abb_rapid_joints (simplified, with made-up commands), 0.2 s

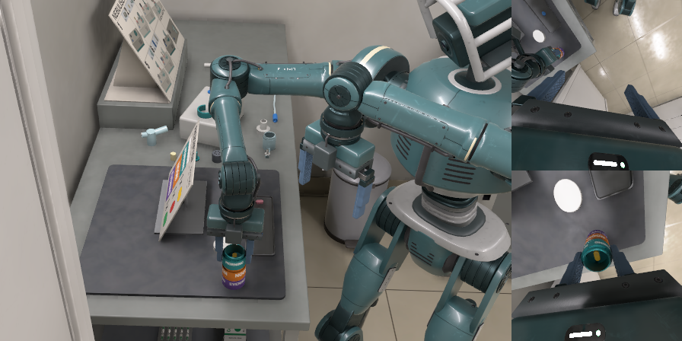R joints 91 47 -100 102 -91 81 -166, 463 -215 966, 0 -1 -100, -66 75 -1, 49. L joints 122 7 -93 79 -59 97 -107, 415 -31 1227, 0 0 -100, 0 100 0, 110. Torso joints 448. Base. Camera 1088 428 1880, -58 -55 -61, -71 70 4
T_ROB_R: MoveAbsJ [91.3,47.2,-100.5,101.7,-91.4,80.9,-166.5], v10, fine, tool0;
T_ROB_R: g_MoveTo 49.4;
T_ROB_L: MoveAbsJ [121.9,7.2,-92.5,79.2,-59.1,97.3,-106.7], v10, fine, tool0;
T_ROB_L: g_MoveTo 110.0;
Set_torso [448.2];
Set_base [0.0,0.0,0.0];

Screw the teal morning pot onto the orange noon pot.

T_ROB_R: MoveAbsJ [90.4,47.0,-100.8,101.4,-92.2,80.1,-166.4], v40, fine, tool0;
T_ROB_R: g_MoveTo 40.5;
T_ROB_L: MoveAbsJ [121.9,7.2,-92.5,79.1,-59.1,97.3,-106.8], v10, fine, tool0;
